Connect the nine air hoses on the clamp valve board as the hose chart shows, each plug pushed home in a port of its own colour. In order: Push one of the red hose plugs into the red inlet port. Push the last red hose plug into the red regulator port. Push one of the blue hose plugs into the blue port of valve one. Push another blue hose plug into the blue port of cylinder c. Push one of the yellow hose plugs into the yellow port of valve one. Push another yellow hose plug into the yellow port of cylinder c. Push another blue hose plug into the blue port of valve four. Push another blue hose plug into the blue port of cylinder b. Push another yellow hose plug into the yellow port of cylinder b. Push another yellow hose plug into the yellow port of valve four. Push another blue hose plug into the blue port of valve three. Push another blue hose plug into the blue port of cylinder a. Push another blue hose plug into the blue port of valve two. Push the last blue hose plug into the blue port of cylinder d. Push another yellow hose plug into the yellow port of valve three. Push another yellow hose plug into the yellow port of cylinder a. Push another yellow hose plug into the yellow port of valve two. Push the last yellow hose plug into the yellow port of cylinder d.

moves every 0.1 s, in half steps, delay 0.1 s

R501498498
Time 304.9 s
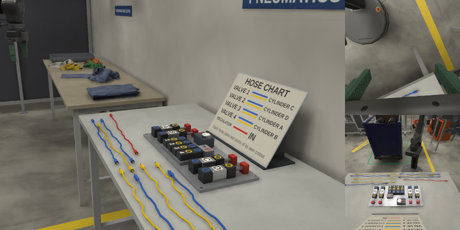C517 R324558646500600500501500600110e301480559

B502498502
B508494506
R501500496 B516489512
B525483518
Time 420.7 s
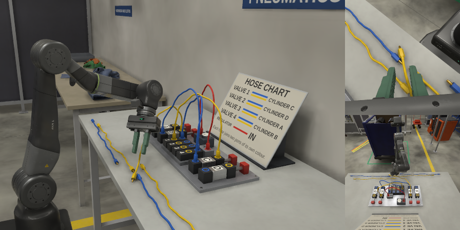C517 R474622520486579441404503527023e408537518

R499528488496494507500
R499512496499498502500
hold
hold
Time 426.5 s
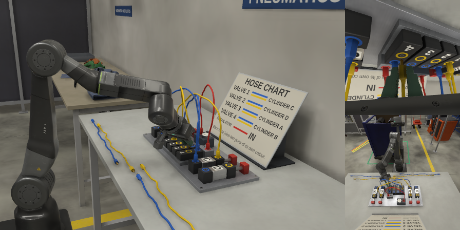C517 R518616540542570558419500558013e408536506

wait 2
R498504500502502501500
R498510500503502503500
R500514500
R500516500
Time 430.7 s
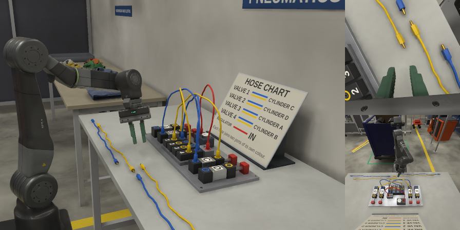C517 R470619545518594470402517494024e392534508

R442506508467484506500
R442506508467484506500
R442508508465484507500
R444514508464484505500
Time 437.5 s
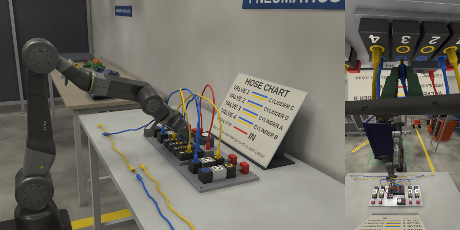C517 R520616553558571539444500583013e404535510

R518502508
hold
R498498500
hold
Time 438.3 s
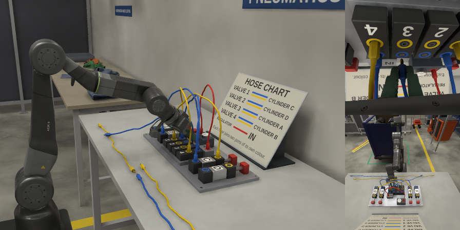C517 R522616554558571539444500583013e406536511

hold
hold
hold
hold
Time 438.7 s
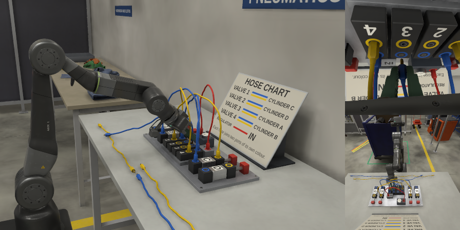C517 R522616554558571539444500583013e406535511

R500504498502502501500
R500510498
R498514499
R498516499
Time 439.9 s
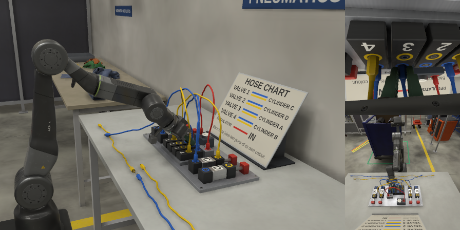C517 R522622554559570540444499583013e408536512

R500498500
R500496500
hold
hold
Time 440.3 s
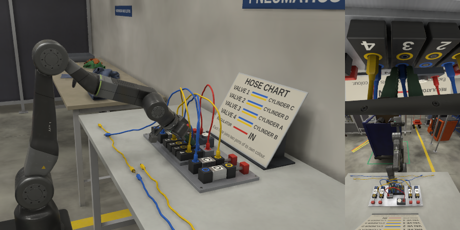C517 R522622554558571540445499583013e408536512

hold
hold
hold
R500496498502500500514
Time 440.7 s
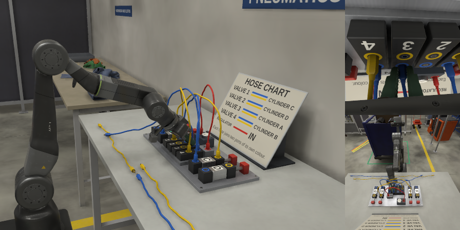C517 R522622554558571540444499583013e408536512

R500496498502500500510
hold
hold
R493498498
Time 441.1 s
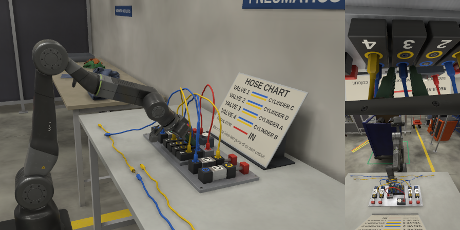C517 R522621554558571540444498583023e408536512

R478496487
R460492479
R445490487
R436490500
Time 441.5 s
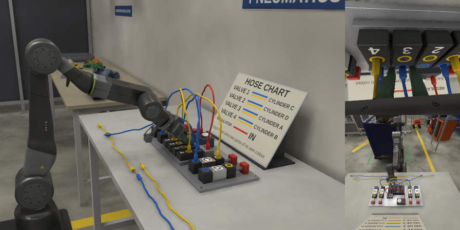C517 R515620551558571540444498583023e400535509

R435492510500502506500
R434494517499506513500
R435496521498512523500
R437496522498518532500
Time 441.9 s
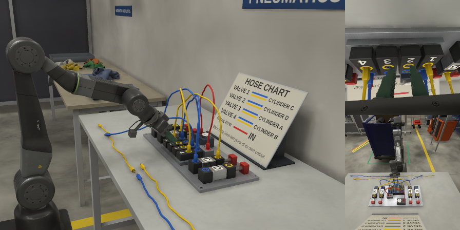C517 R500618554553576537449494586023e390534505

R438496524496520534500
R438496526496518534500
R438496526499518535500
R439498528499518535500
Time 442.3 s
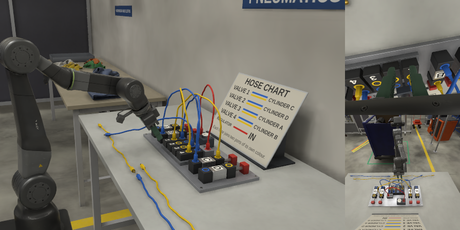C517 R486618560537589528465485592023e388534503

R440496532499518535500
R440498534499518535500
R443498535499518535500
R443498537499518535500
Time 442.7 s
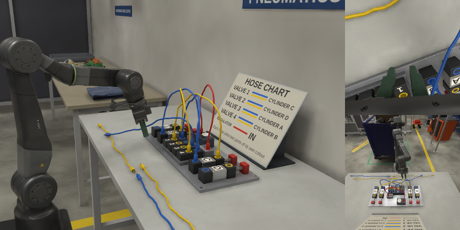C517 R473617567516596523483480597023e390534505

R444500539499518535500
R446500540499518535500
R449500544499518535500
R450500546499518535500
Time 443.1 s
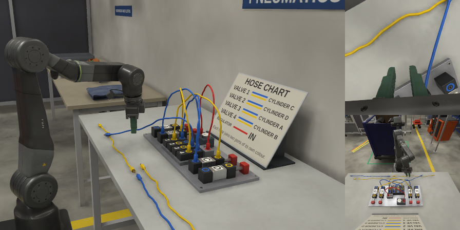C517 R462617575494598520503480598023e394534510

R450502548499518537500
R452504547499518537500
R457504550499518535500
R457504552499518535500
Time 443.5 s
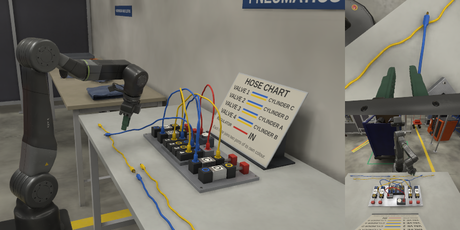C517 R451618586471594521522485596023e399535517

R460508553499520535500
R462512553501520535500
R466518554500518533500
R471522549500516531500
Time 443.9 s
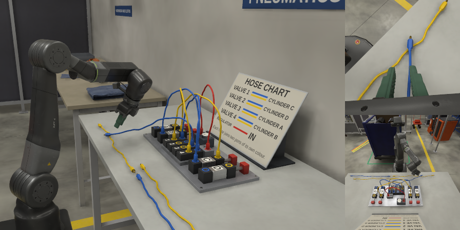C517 R443621598452584525538494592023e406537525

R480526534500512523500
R488524517500508515500
R493514506
hold
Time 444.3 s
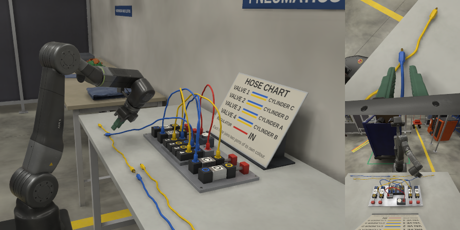C517 R440626603443578528544500590023e410539530

hold
hold
hold
R487504505498504492500
R474510511492506485500
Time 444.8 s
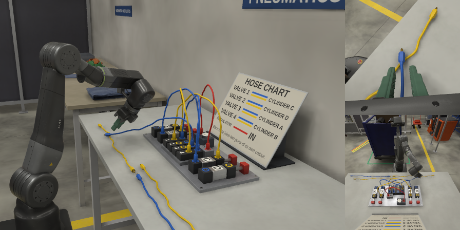C517 R440626603444578528545500589023e409539529

R468512512492508484500
R470514512492508485500
R472522511496504491500
R476530512
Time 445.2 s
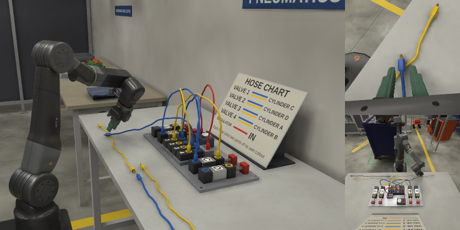C517 R433629606455585526549500587023e403538528

R487528505500500498500
R496520501
R500510498
hold
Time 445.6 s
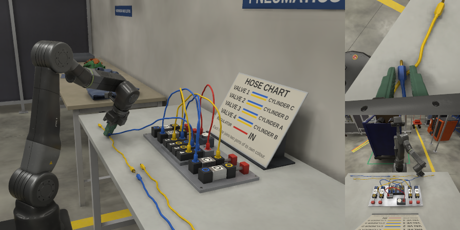C517 R430635608456586525549500587023e404538530

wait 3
R500500498
hold
hold
R501498498
hold
R500498498
R500498498500500500476
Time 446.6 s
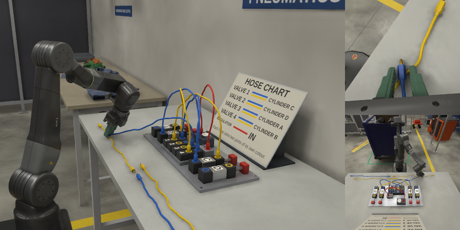C517 R431635607456586526549500587023e404538530

hold
R500500498
hold
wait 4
R510480498496500493500
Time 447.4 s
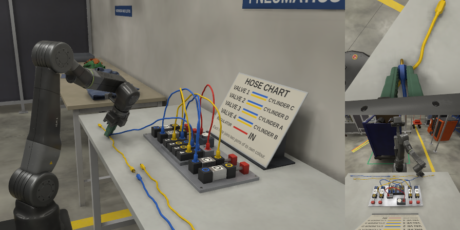C517 R431635607456586526549500587013e404538530

R520464499494498485500
R534464498490496476500
R547474498486494469500
R553480499485494465500
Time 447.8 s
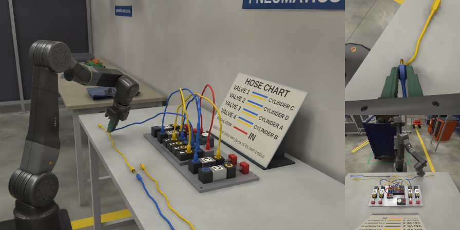C517 R437629607468593519548498588013e402538529

R555484498484494463500
R557484496484494463500
R557484496485494465500
R555484496485494465500
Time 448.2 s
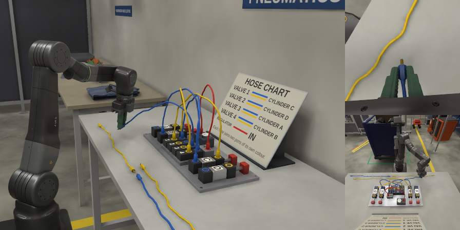C517 R449625607493600507542497590013e401538532

R555482496485494465500
R555480496484494463500
R554480495486494462500
R552480495487494464500
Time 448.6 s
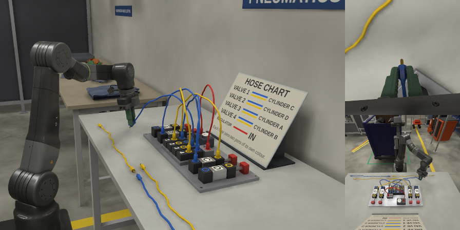C517 R461621607520598496537496593013e401539535

R554480495485494465500
R554480495484494463500
R554482495484494463500
R556486492485494465500
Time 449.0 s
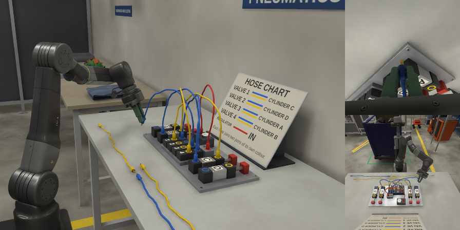C517 R473617606546588487532498595013e402541539

R556490492485494467500
R547498490489496472500
R535506491493496479500
R519506493497498488500
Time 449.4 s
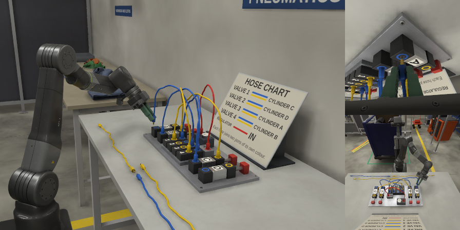C517 R484616605565573481528500596013e404542542

hold
hold
R499498496
hold
hold
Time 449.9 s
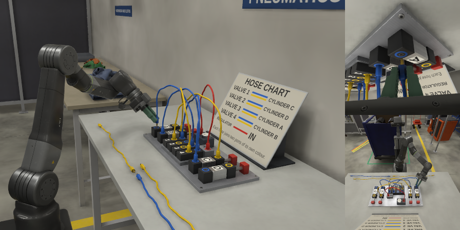C517 R486617604568571481528500596013e404542542

R500504498496500501500
R499510496
R499516496498500499500
R499516496
R500510498
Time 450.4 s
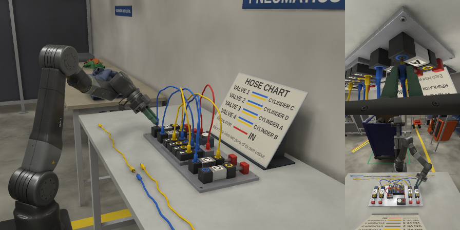C517 R486619604568570479528502596013e404543543

hold
hold
R501506498
R501502498
R501500498
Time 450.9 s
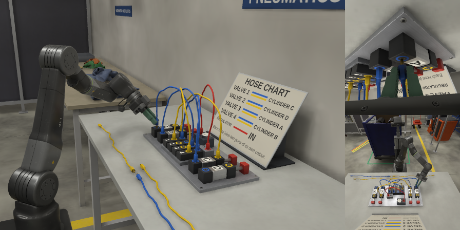C517 R486619604568570479528502596013e404543543

R500500498500500502500
hold
hold
R500494498
R500490498
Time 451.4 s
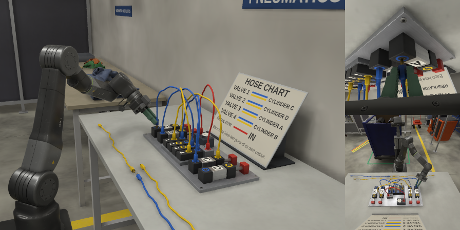C517 R486619604568570479528502596013e404543543

R500490498
hold
hold
hold
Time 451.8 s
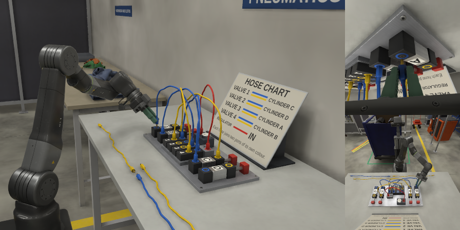C517 R486617604568571479528502596013e404543543

R503498497502500500500
R505500497504500499500
R505502495
R501504498
R500510498
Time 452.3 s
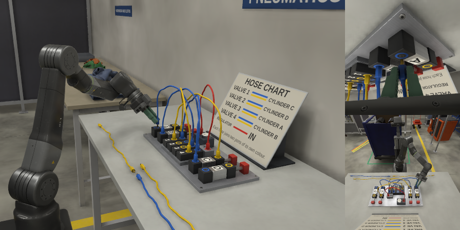C517 R487618604568571480528501596013e405543543

R500514498
R500510498
hold
hold
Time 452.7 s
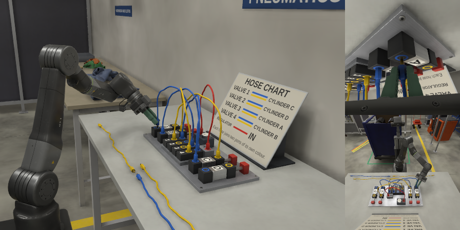C517 R487619604569570480528500596013e405543543

R500506498501500504500
R500500498
hold
hold
R500494498
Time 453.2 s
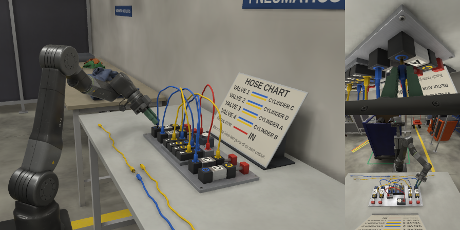C517 R487619604568571480528500596013e405543543

R500490498
R500490498
hold
hold
